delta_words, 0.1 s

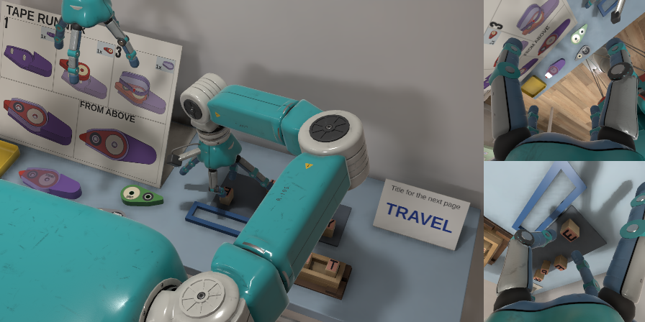R -28 947 824, 16 98 -7, 38 0 92, 33, tips 0 -23 123, 96 0 109, 0 24 123, -96 0 109. L -250 670 882, 0 100 0, 94 0 -35, 126, tips 0 73 123, 73 0 123, 0 -73 123, -73 0 123. Camera 1809, 0 73 68, 100 0 0

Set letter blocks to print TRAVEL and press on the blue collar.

R left 3 down 4 away 6 tipaway 0 close 1t500500500i500500500m500499500r501500500 L right 1 up 1
